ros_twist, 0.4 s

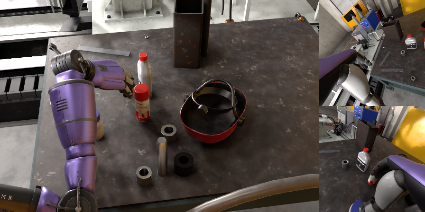R 795 -393 225, 9 28 -96, 94 -34 -1, 128, tips 26 4 218, 37 159 219, 7 159 219, -22 160 213, -48 163 189. L 656 121 563, 0 0 -100, -100 0 0, 168, tips 26 19 216, 37 -182 218, 7 -183 219, -22 -184 213, -49 -181 180. Camera 4 -1315 1292, 56 45 -69, 61 -79 -2

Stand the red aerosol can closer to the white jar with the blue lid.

right_twist: {linear: {x: 0.193, y: -0.085, z: 0.049}, angular: {x: -0.35, y: 0.13, z: -0.01}}
right_gripper: {position: 0.128}
right_thumb: {thumb_x: 0.000, thumb_y: 0.000, thumb_z: 0.000}
right_index: {index_x: 0.000, index_y: 0.000, index_z: 0.000}
right_middle: {middle_x: 0.000, middle_y: 0.000, middle_z: 0.000}
right_ring: {ring_x: 0.000, ring_y: 0.000, ring_z: 0.000}
right_little: {little_x: 0.000, little_y: 0.000, little_z: 0.000}
left_twist: {linear: {x: 0.000, y: 0.000, z: 0.000}, angular: {x: 0.00, y: 0.00, z: 0.00}}
left_gripper: {position: 0.168}
left_thumb: {thumb_x: 0.000, thumb_y: 0.000, thumb_z: 0.000}
left_index: {index_x: 0.000, index_y: 0.000, index_z: 0.000}
left_middle: {middle_x: 0.000, middle_y: 0.000, middle_z: 0.000}
left_ring: {ring_x: 0.000, ring_y: 0.000, ring_z: 0.000}
left_little: {little_x: 0.000, little_y: 0.000, little_z: 0.000}
